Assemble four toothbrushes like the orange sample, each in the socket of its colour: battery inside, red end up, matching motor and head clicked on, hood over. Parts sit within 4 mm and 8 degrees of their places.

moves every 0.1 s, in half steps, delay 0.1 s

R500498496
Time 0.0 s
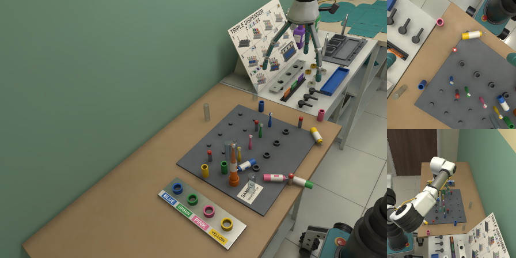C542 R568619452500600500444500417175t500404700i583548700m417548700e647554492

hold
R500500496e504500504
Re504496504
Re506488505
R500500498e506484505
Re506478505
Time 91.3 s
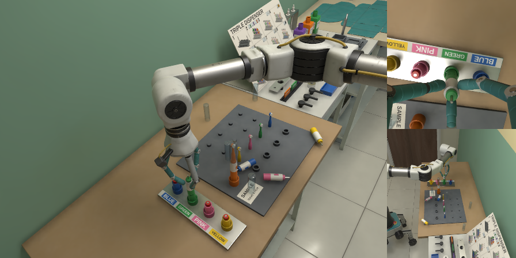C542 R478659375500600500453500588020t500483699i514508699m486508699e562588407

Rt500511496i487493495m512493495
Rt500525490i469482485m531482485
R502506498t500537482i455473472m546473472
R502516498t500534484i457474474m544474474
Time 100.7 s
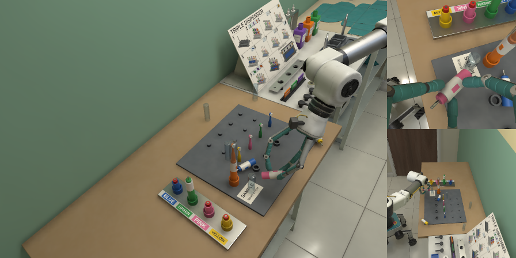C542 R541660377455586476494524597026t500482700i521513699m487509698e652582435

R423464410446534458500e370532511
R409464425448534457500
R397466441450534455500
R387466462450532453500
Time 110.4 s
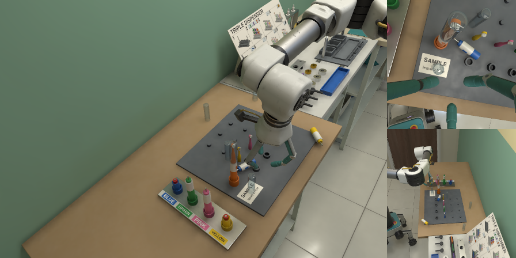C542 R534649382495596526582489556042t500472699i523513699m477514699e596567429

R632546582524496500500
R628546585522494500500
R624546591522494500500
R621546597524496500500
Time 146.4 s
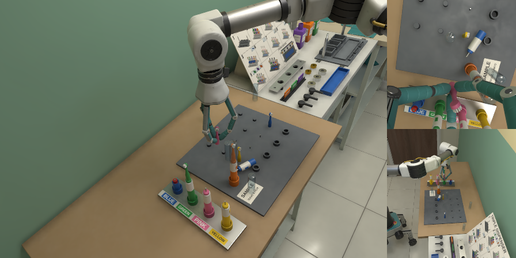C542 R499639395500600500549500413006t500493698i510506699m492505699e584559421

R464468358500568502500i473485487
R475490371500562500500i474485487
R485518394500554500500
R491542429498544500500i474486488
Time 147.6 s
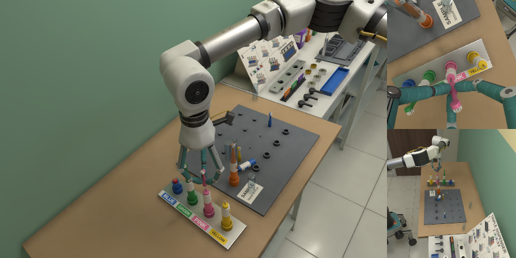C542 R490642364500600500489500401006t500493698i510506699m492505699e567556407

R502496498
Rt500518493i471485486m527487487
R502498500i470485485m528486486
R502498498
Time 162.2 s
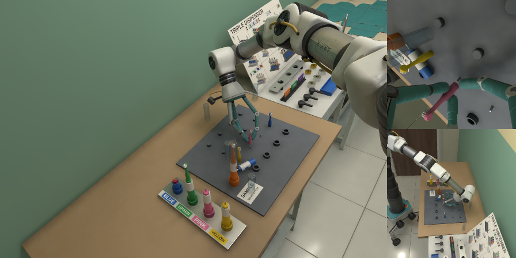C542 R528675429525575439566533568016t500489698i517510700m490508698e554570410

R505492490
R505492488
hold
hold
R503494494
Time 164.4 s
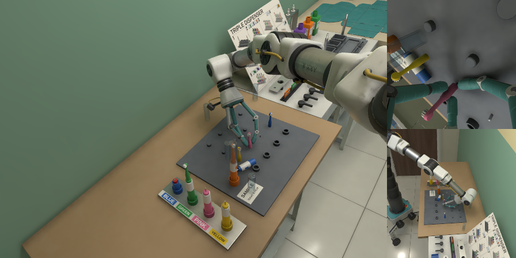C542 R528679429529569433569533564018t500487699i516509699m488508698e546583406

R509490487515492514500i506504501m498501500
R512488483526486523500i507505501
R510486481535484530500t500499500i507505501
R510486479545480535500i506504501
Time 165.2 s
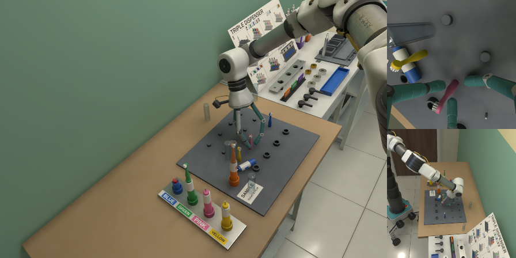C542 R530679427515594469547521586028t500484699i523513700m486509698e579558411

R504490478546478525500i496498500m497501501
R504492482536482520500
R503494486529486515500t500499500
R501496492517492510500
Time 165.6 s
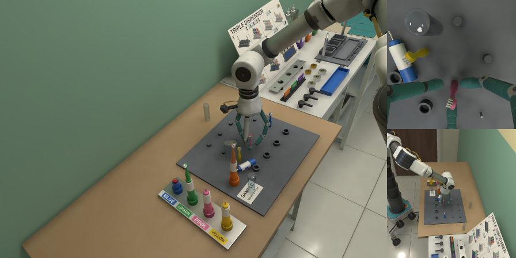C542 R530678426503600494534504594028t500480700i519511699m483510699e592547407

hold
R500498496
hold
hold
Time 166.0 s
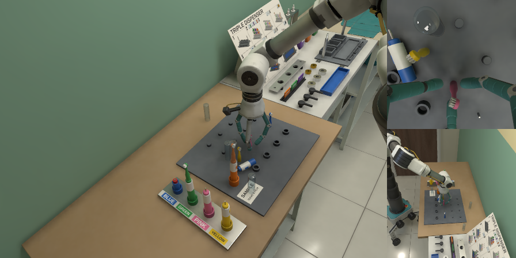C542 R530678426500600500532500595029t500479700i518511699m483510699e594545406

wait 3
R498500500
R496500500
R496500500
hold
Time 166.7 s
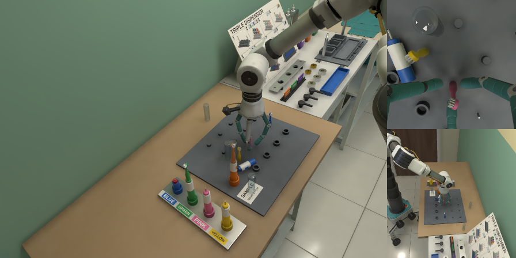C542 R530678426500600500532500595029t500479700i518511699m483510699e594545406

R500498498
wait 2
R500496498t500504500i497498500m503498500
R500496500500504500500t500510500i492495500m508495500
Rt500502499i497499499m502498499
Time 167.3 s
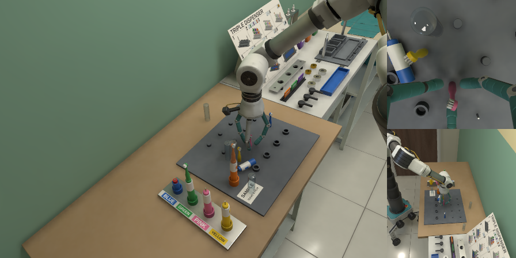C542 R529678426500600500532500595025t500482700i517510699m484510699e594545406

Rt500509497i488493496m512493496
Rt500504500i497498500m502498500
Rt500502501
Rt500501499i497498499m503498499
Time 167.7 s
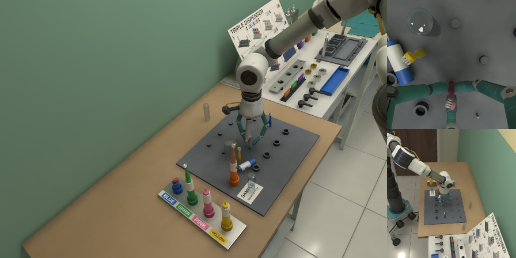C542 R529678426500600500533500594010t500489699i510506699m491505698e594545406

R500496498t500510495i485491493m516491493
R500486498t500519492i475485487m525486488
R500472496t500519492i475486487m524487488
R500458496
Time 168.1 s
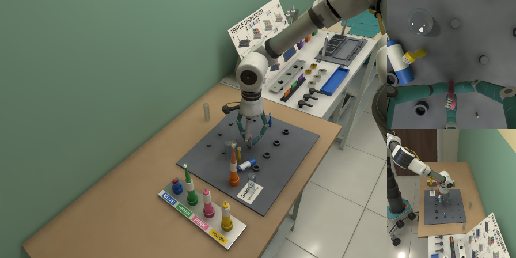C542 R529677427500600500533500594006t500490697i508505698m493504698e594545406

R500446496500504500500m522487489
R501420490500510500500t500517493e532480485
R502396478500516500500e547470477
R507380454500522500500
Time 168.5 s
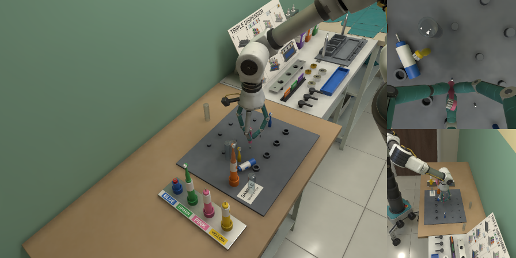C542 R529668426500600500536500593005t500490697i508505697m493504698e598542404

R513380427500524500500
R517406393500524498500
R515434367498526498500e535460469
R503458352498526498500e518472482
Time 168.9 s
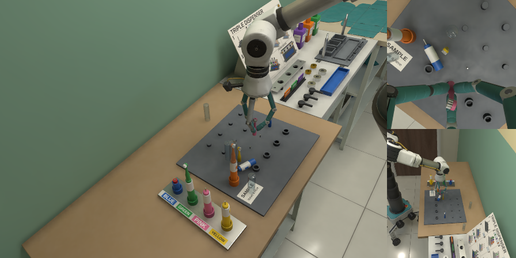C542 R531650414500600500548500588005t500490697i508505697m493504698e607533398

R483468348498526500500e496486498
R459472353498526500500e466500517
R438472359498526500500e440516534
R414472373498526498500e412542553
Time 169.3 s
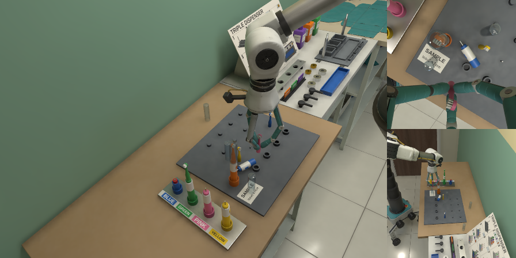C542 R529644389500600500561500579005t500490697i508505697m493504698e608529396

R397472387498526498500i476485487
R379474407498526500500
R367476426500526500500
R369482445500524500500
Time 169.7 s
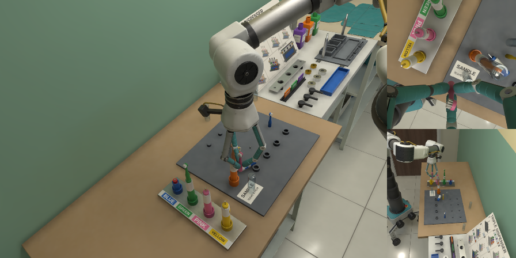C542 R512640371501600499572500570005t500490697i508505697m493504698e591537406

R382492458500522500500
R411508469500518500500
R440520478500514502500
R469518487
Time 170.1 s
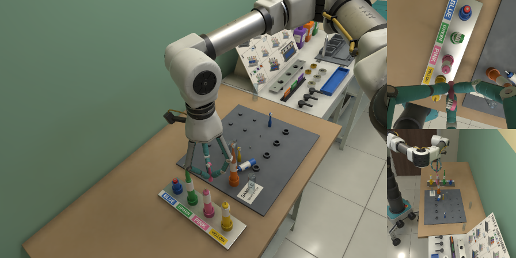C542 R493640365502600499580500560005t500490697i508505697m493504698e568553411

hold
hold
hold
hold
R502498498
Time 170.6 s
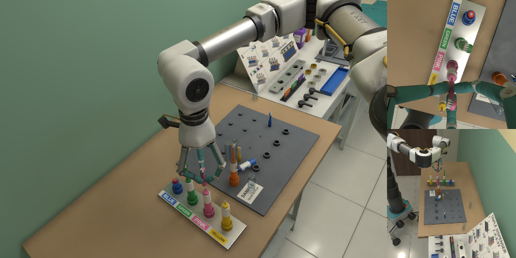C542 R490642364501600499581500559005t500490697i508505697m493504698e564556411

R504498498
hold
R504498498
hold
Ri476484487m521487490
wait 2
R502514496502500500500
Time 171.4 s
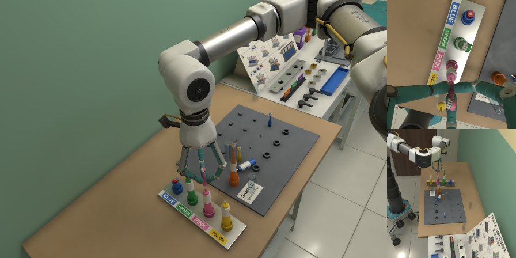C542 R490642364501600499581500559005t500490697i508505697m492504698e564556411

R502528496
R503540494
R500542496502500500500
R502538496
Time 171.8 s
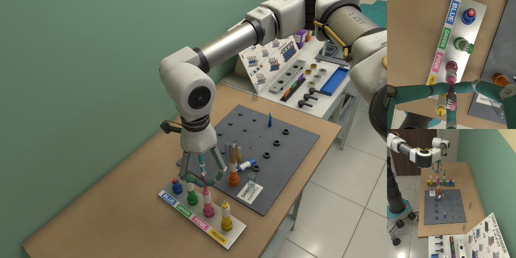C542 R491646364501600499581500559005t500490697i508505697m492504698e563557411

R502534496
R502532498
R502532498i477487489m524487488
R502528500
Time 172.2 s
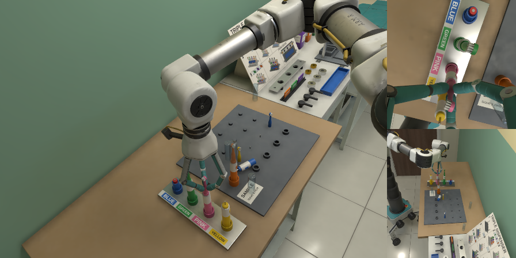C542 R490650363500600500581500559006t500490697i507504696m492504697e562558411

R502522500
R504516500
R502508500
R502502500
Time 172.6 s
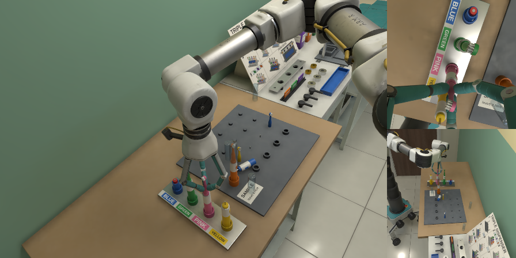C542 R490650363500600500581500559006t500490696i507505696m492504697e562558411

R502498498
hold
hold
hold
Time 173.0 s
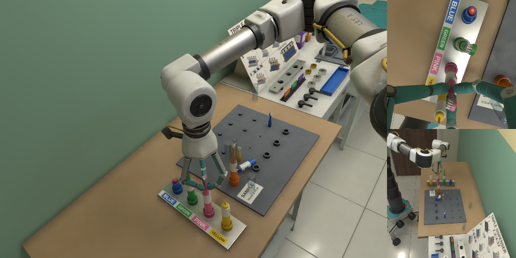C542 R491650364500600500581500559005t500490696i507505697m492504697e563558411

R500498496
hold
hold
R502498498
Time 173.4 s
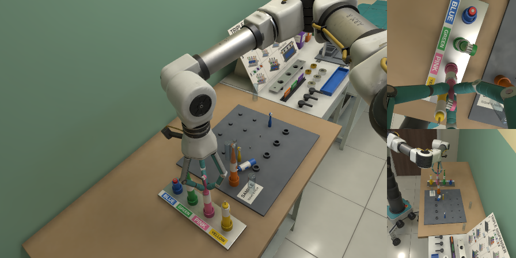C542 R490650364500600500581500559005t500490696i507505697m492504697e562558411

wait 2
R502498496
hold
Rt500512496i484490493m517490493
R500500496500498500500t500504499i495497498m505497498
R502500496500496500500t500499500i501500500m499500500
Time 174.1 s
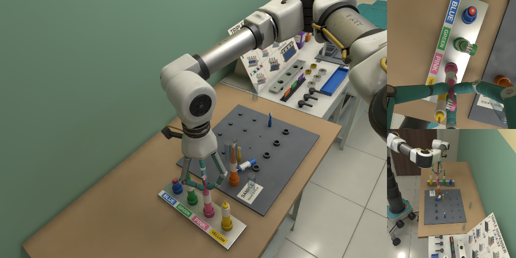C542 R490650364500600500581500559006t500490697i507505697m492504697e562558411

R502502496t500499500i501501500m499501500
Rt500498500i501501500m499501500
Rt500498500i502501500m499501500
R502496496t500494500i506503500m494503500
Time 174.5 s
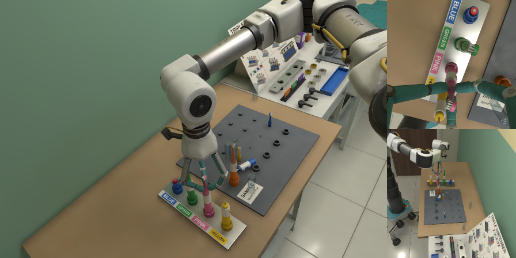C542 R491650364501600500580500560011t500488697i509507697m490506698e562558411

R500478496t500492501i508503501m493504501
R500460496t500494502i507503502m494504502
R502446498t500497502m496502502
R502442498t500499501m498501501
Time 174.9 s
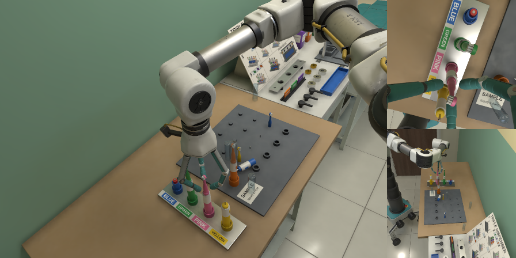C542 R490647364500600500580500560028t500480698i517510699m483510699e563557411

R502436498500498500500m499501500
R501432508500496502500i501500500
R502436542500492504500t500499500
R506450583500488504500
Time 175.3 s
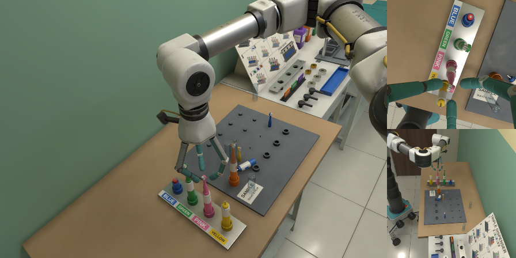C542 R490637364500600500579500561030t500479699i518511699m481511699e564555411

R514478620499484506500
R528506638499482506500e596438484
R548524642499482508500
R567532637499482508500
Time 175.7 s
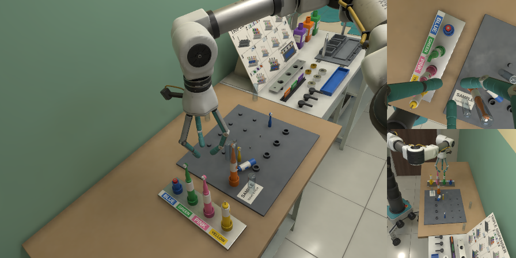C542 R492634384497600499573503568031t500478699i519511699m481511699e576546410

R590534626501482508500
R603538611501482508500
R610554589501482508500
R602574569501482506500e567490473
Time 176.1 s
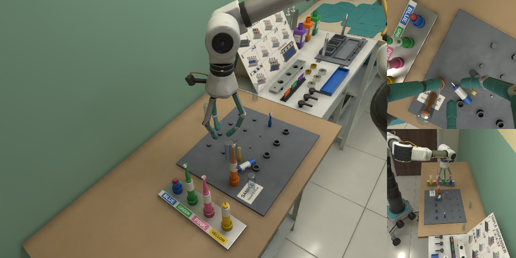C542 R506640405493600498566506575031t500478699i519511699m481511699e593536405

R576594544501482506500e533512489
R548602525501484506500e510528503
R523592510502488504500
R510572503502492502500
